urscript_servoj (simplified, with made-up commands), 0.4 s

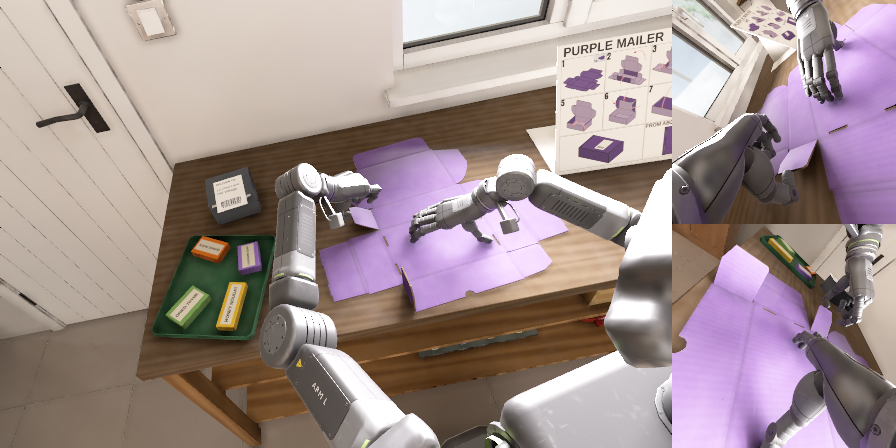R joints 56 29 -47 96 65 -72 -17, 527 -68 -3, 2 2 -100, 45 89 3, 96, tips 15 -37 105, 21 130 107, 3 128 109, -13 131 105, -31 125 83. L joints 75 19 -47 52 86 -71 -63, 670 94 49, 18 -12 -98, -19 97 -15, 29, tips 15 -17 107, 16 -77 108, 6 -44 75, -10 -40 66, -22 -39 60. Torso joints 196. Base. Camera 37 274 770, 65 -12 -75, -33 -93 -14
right: servoj([0.9742, 0.5105, -0.8125, 1.6734, 1.1293, -1.2530, -0.3016])
right: rq_move(0)
right: set_thumb([0.015, -0.037, 0.105])
right: set_index([0.021, 0.130, 0.107])
right: set_middle([0.003, 0.128, 0.109])
right: set_ring([-0.013, 0.131, 0.105])
right: set_little([-0.031, 0.125, 0.083])
left: servoj([1.3139, 0.3272, -0.8210, 0.9155, 1.4986, -1.2314, -1.0979])
left: rq_move(179)
left: set_thumb([0.015, -0.017, 0.107])
left: set_index([0.016, -0.077, 0.108])
left: set_middle([0.006, -0.044, 0.075])
left: set_ring([-0.010, -0.040, 0.066])
left: set_little([-0.022, -0.039, 0.060])
set_torso([0.196])
set_base([0.000, 0.000, 0.0000])

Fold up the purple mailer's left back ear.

right: servoj([0.9700, 0.5049, -0.8274, 1.6559, 1.1245, -1.2634, -0.3052])
right: set_thumb([0.015, -0.031, 0.110])
right: set_index([0.021, 0.129, 0.107])
right: set_middle([0.005, 0.116, 0.115])
right: set_little([-0.031, 0.126, 0.084])
left: servoj([1.2696, 0.3589, -0.7678, 0.8867, 1.5480, -1.2258, -1.1856])
left: rq_move(181)
left: set_thumb([0.016, -0.017, 0.106])
left: set_index([0.016, -0.078, 0.107])
left: set_middle([0.007, -0.044, 0.074])
left: set_little([-0.021, -0.039, 0.060])
set_torso([0.195])
set_base([0.000, 0.000, -0.0004])
